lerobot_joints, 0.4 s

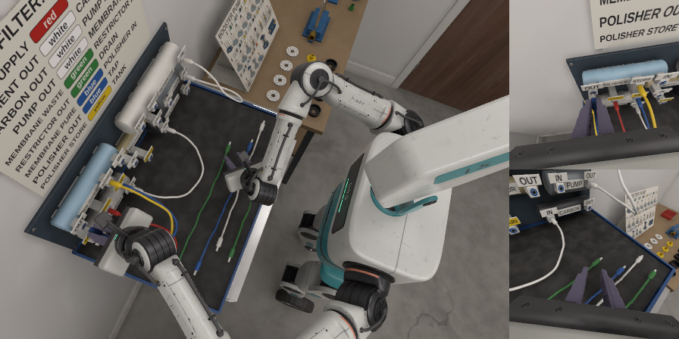R joints 114 -5 -116 98 84 -97 -37, 472 -61 51, 49 -51 -71, -71 -70 0, 30. L joints 129 48 -119 88 87 -57 -138, 668 310 225, 70 0 -71, 0 -100 0, 12. Torso joints 392. Base. Camera 342 349 1030, 5 -38 -92, -93 -36 10
{"right_j1.pos": 113.9, "right_j2.pos": -5.1, "right_j3.pos": -115.9, "right_j4.pos": 98.4, "right_j5.pos": 83.9, "right_j6.pos": -96.7, "right_j7.pos": -36.5, "right_grip.pos": 24, "left_j1.pos": 128.9, "left_j2.pos": 48.2, "left_j3.pos": -118.9, "left_j4.pos": 87.9, "left_j5.pos": 86.5, "left_j6.pos": -56.7, "left_j7.pos": -138.1, "left_grip.pos": 10, "t1.pos": 391.6, "forward.pos": 0.0, "left.pos": 0.0, "turn_left.pos": 0.0}

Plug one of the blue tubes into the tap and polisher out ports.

{"right_j1.pos": 113.8, "right_j2.pos": -5.1, "right_j3.pos": -115.9, "right_j4.pos": 98.3, "right_j5.pos": 83.9, "right_j6.pos": -96.7, "right_j7.pos": -36.6, "right_grip.pos": 24, "left_j1.pos": 127.9, "left_j2.pos": 47.3, "left_j3.pos": -118.6, "left_j4.pos": 86.0, "left_j5.pos": 86.9, "left_j6.pos": -56.2, "left_j7.pos": -139.0, "left_grip.pos": 0, "t1.pos": 391.7, "forward.pos": -0.1, "left.pos": 0.0, "turn_left.pos": 0.0}
